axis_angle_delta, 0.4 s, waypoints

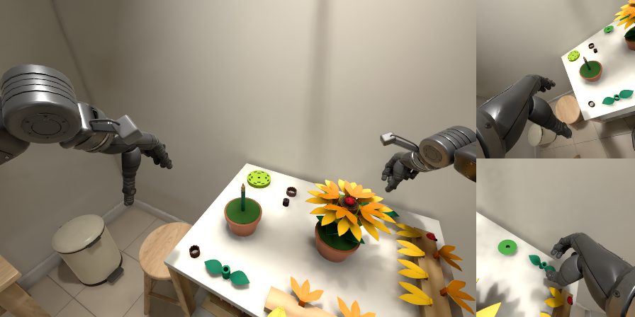R 680 -325 948, 2 11 -99, 97 -26 -1, 34, tips 15 22 124, 24 71 125, 6 71 125, -10 40 66, -21 39 60. L 416 260 1095, 0 -1 -100, -99 17 0, 96, tips 15 12 123, 21 -106 124, 4 -106 125, -13 -107 122, -28 -104 102. Base. Head 11 32. Camera 108 17 1385, 81 16 -57, 18 -98 -1

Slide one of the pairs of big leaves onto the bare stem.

right position: 2.2 -1.7 -8.2; rotation: 0.42 -0.19 -0.89 7.8; gripper: 3.4; thumb: 0.0 0.0 0.0; index: 0.0 0.0 0.0; middle: 0.0 0.0 0.0; ring: 0.0 0.0 0.0; little: 0.0 0.0 0.0
left position: 0.0 0.0 0.0
base: 0.0 0.0 0.0
